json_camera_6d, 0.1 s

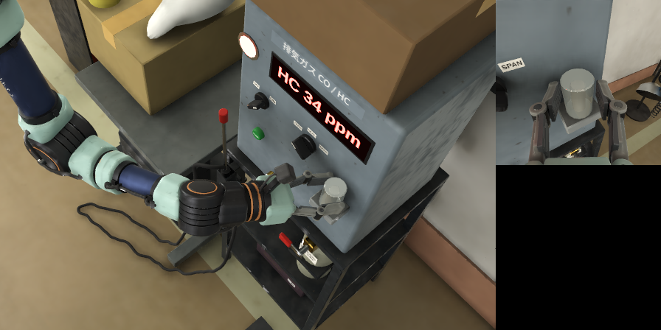R 141 49 1014, 93 -8 37, 26 84 -47, 46. Base. Camera 1794, 5 -50 -86
{"arm": {"position": [0.141, 0.049, 1.014], "rotation": [0.277, -0.532, -0.800, 0.259, 0.843, -0.471], "gripper": 0.046}, "base": [0.000, 0.000, 0.000]}

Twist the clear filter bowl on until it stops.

{"arm": {"position": [0.141, 0.049, 1.014], "rotation": [0.280, -0.529, -0.801, 0.251, 0.846, -0.471], "gripper": 0.053}, "base": [0.000, 0.000, 0.000]}
